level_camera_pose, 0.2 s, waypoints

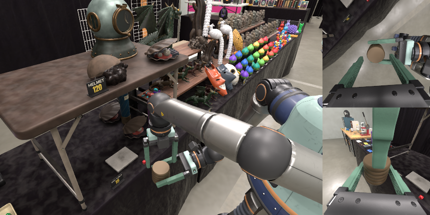R -15 584 450, -94 25 -24, -24 3 97, 68. L -1 517 455, 1 100 -1, 97 -1 25, 80. Camera 1542, 0 55 84, 100 0 0
R496646363406525476476503597068 L500629364501600499597499525080

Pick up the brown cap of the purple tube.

R496646363406525476476503597058 L500629364501600499597499524080
